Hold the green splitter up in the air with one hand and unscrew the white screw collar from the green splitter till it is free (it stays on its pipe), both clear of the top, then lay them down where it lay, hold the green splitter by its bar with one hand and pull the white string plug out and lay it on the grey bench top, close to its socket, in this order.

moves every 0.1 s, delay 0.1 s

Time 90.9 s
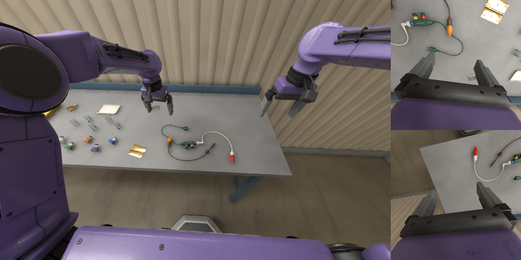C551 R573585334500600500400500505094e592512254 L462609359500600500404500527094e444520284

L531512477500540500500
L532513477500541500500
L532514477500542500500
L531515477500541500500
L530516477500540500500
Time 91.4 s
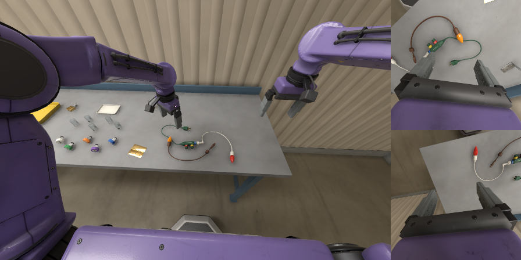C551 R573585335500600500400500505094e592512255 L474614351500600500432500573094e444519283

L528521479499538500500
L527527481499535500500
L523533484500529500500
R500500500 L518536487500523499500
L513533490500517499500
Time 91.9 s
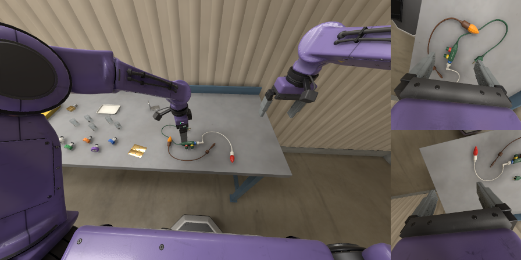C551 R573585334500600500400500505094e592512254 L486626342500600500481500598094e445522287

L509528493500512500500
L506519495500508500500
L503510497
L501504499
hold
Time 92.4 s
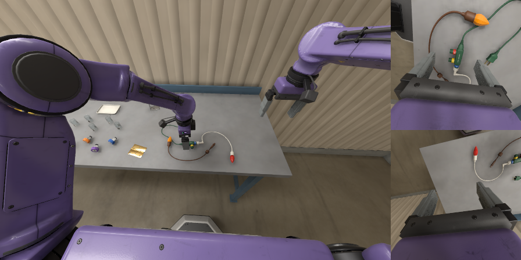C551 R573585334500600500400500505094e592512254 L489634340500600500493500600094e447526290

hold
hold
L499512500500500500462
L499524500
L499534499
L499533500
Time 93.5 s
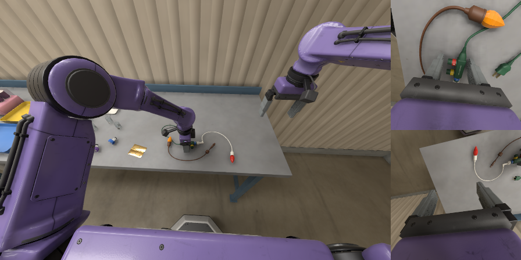C551 R573585334500600500400500505094e592512254 L489649340500600500493500600056e451533296

hold
L500500500
L500500500500500500460
L500500500500500500460
L500500500500500500460
L500500500500500500490
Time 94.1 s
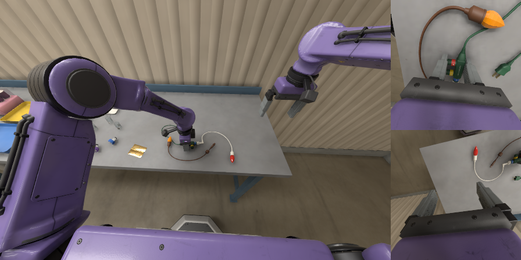C551 R573585334500600500400500505094e592512254 L489649340500600500493500600039e451533296

L500500500500500500490
L500500500500500500490
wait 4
R490504506496507501460 L501493506
R479509512491514503460 L501487514
R465516520485522505470 L503482523499499499500
R457519525482527506500 L503482528498498498500
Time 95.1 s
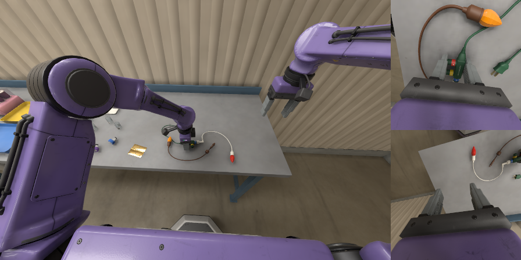C551 R570586336499600496401499511054e588513259 L489647342500600500493499600039e450533296

R452521528481530506500 L505479524495494496500
R450521528480532506500 L506475515492491493500
R450521528480532507500 L507471507490487491500
R449521528480532507500 L507470502489487490500
R449520530480532507500 L506472501489487491500
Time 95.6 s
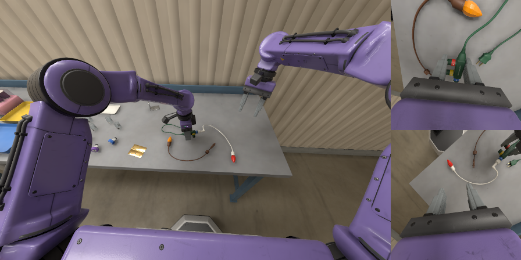C551 R549595348481594470417501556050e572527286 L491636350509599491482510598039e444535298

R449520530480532507500 L506475501489488492500
R450520531480532507500 L505480501491490493500
R451520530481531507500 L504484501493492495500
R454520526483528506500 L502490500496496497500
R457521520485524505500
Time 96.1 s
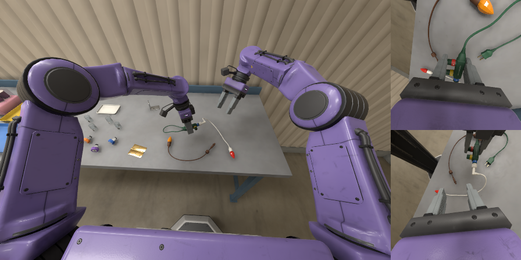C551 R527604361456580458450517585050e562555302 L493627351521596481469525592039e440536299

R463522511489518504500 L500498499499500499500
R469522504492513503500 L500500500
R478519498
R485516495
R492509496
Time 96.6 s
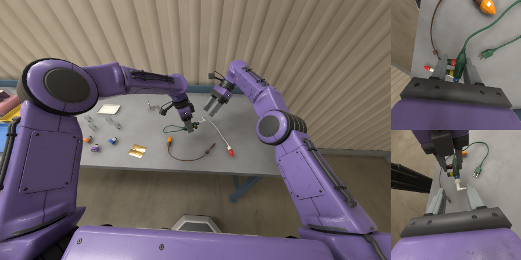C551 R513613364444571458468527591050e557567304 L493626351522595479469527591039e440537299

hold
hold
hold
hold
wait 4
R494507496500500500481
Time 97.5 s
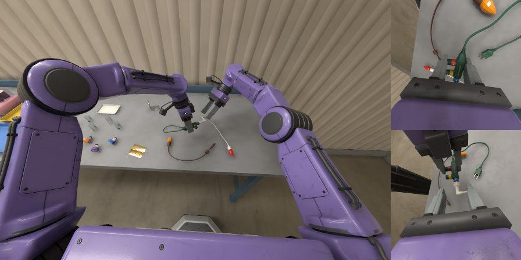C551 R512614363443572459468527591050e558565304 L493626351522595479469527591039e440537299

R488515492
R484520489
R484519490
R487516492
R490513493
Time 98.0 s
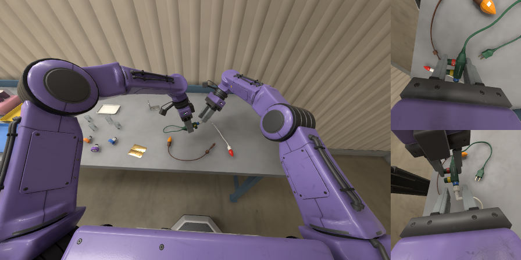C551 R507621360443571459468527591031e557562303 L493626351522595479469527591039e440537299

R494508496
hold
hold
R500500500500500500482
hold
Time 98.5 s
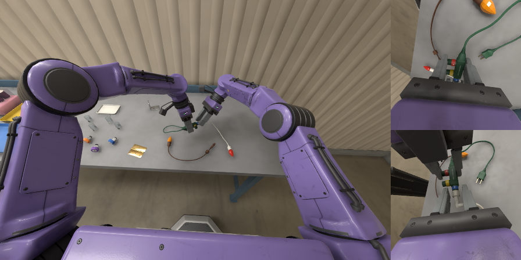C551 R505623359443572459468527591030e556562303 L493626351522595479469527591039e440537299

hold
hold
R500500500501500501494
R499500499506499503500
R500499499513498505500
R500499499523497508500 L501499499
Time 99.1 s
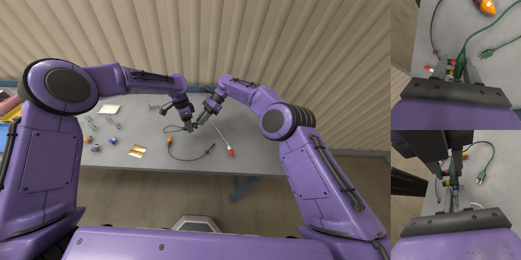C551 R504624358442572461467524591017e557558302 L493626351522595479468527591039e440537299

R500499499530496511500
R501500499534495513500
R501500499536495514500
R501500500536495514500
R500500500536495514500
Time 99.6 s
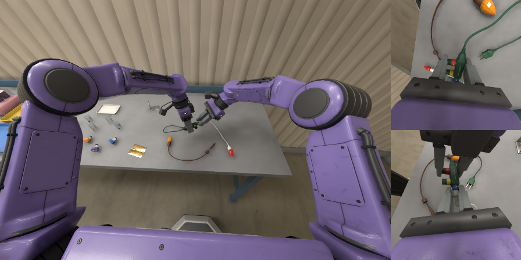C551 R505624358431572490462475589017e568540295 L493626351522595479469527591039e440537299

R500500500536494514500
R500500500536494514500
R499500500536494514500
R499501500536495514500
R499501500536495513500
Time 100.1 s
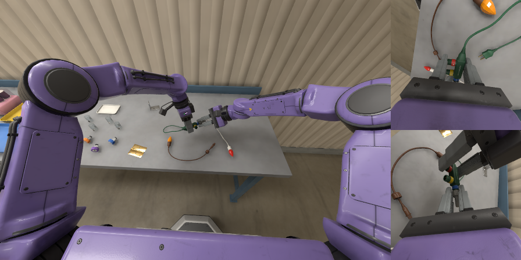C551 R505624359418555516466431563017e586543293 L493626351522595479469527591039e440537299

R499500500536495513500
R500500500536494513500
R499500501537494514500
R500500501537495514500
R500501501536496514500
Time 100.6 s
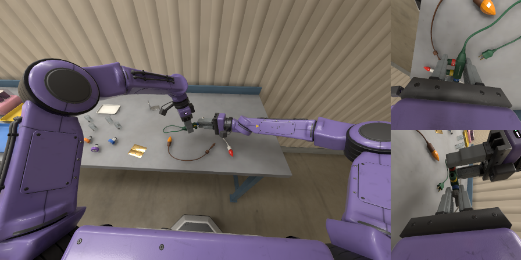C551 R504623359408524531480403516017e606569290 L493626351521595479468527591039e440537299

R500500501530496512500
R499500500524497509514
R499500500514498505500
hold
L499499500
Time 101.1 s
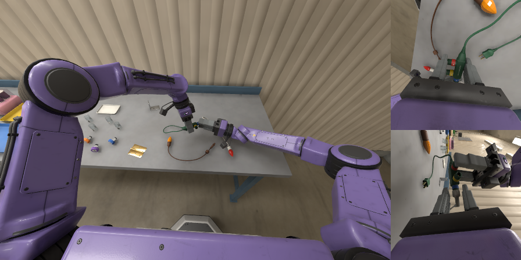C551 R505623359405495529497404473031e607588287 L494626351522595479469527591039e440536299

R499500499499500500500
R500500500491502497500
R500500500481503493500
R499499500467504487500
R498500499456505483500
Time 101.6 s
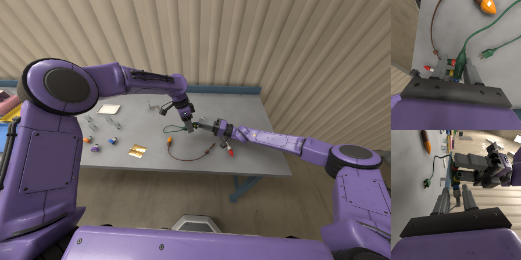C551 R504623359405503531492401485031e608581288 L493626351522595479469527591039e439537299

R498500499448507480500
R500501500446508478500
R501500501446508477500
R503500502446508477500
R502499502446508477500
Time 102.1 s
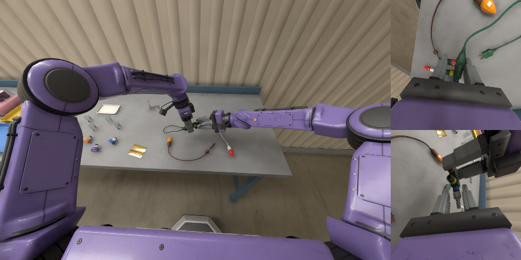C551 R504624359416550519468424557031e587544293 L494626351522595479469527591039e440537299

R501499500445508477500
R500500499445507477500
R499501499446507478500
R499501499454505482500
R499501498464504486500
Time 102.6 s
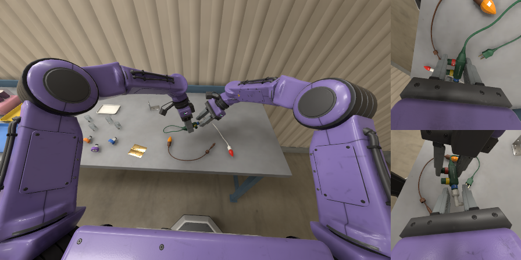C551 R505623359437574476464500593031e560551300 L494626351522595480469527591039e440536299

R500502498479502492500
R500502497490501496500
R500501498
hold
hold
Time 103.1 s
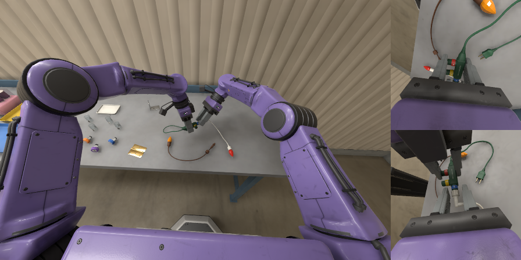C551 R505623359443572460469527591031e557561303 L494626351522595479469527591039e440536299

R499501499499499500481
R499500499500498500500
R499500499506498503500
R499499499514497506500
R500500498525496510500
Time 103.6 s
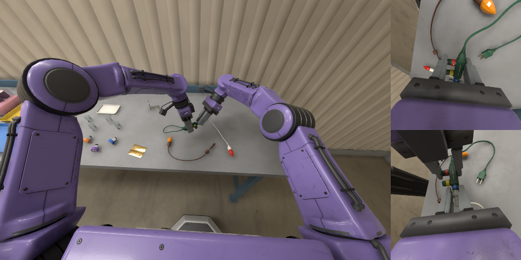C551 R504623358443572461467524591017e558558302 L493626351522595479468527591039e439537299

R501500498533495513494e520446482
R501500498539495515500
R501500499540494516500
R500500499540494516500
R500500500540493516500
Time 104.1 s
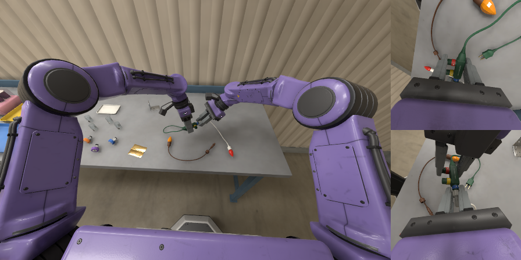C551 R505624359429571493461469587017e570540295 L493626351522595479469528591039e440537300

R500500500540494516500
R499500499540494516500
R499500499540494516500
R499500499540493516500
R499500500540493516500
